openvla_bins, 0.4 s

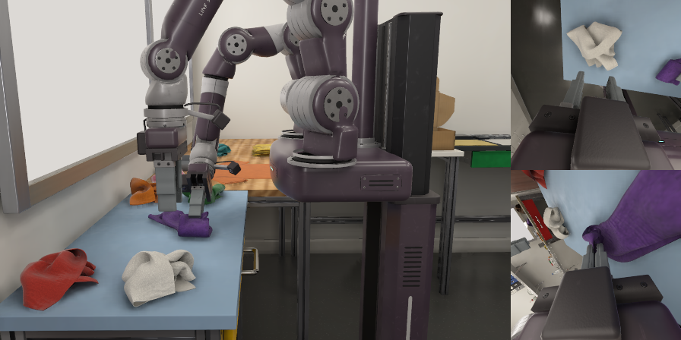R -140 106 1006, -2 76 -65, 4 65 76, 6. L -141 49 716, 1 98 20, 0 -20 98, 42. Base. Camera 1136, -1 -98 -19

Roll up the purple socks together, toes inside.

128 131 133 127 128 128 13 128 128 128 128 128 128 115 128 128 128
